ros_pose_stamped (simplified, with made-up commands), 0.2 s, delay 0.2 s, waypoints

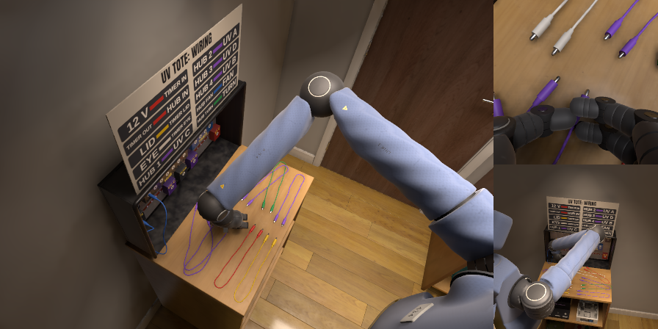R 723 -60 8, 18 -34 -92, -70 -70 12, 0, tips 0 -11 159, 15 3 157, -15 11 159. Base. Camera 311 341 1132, 41 -45 -79, -68 -73 7
pose: {position: {x: 0.7225, y: -0.0600, z: 0.0083}, orientation: {x: 0.910, y: -0.365, z: 0.148, w: 0.127}}
gripper: {position: 0.0000}
thumb: {thumb_x: 0.0000, thumb_y: -0.0110, thumb_z: 0.1586}
index: {index_x: 0.0152, index_y: 0.0028, index_z: 0.1573}
middle: {middle_x: -0.0152, middle_y: 0.0106, middle_z: 0.1595}
base: {forward: 0.0000, left: 0.0000, turn_left: 0.000}

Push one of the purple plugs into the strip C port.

pose: {position: {x: 0.7222, y: -0.0606, z: 0.0161}, orientation: {x: 0.910, y: -0.364, z: 0.149, w: 0.127}}
thumb: {thumb_x: 0.0000, thumb_y: -0.0010, thumb_z: 0.1526}
index: {index_x: 0.0152, index_y: 0.0000, index_z: 0.1554}
middle: {middle_x: -0.0152, middle_y: 0.0007, middle_z: 0.1555}
base: {forward: 0.0002, left: 0.0003, turn_left: 0.001}
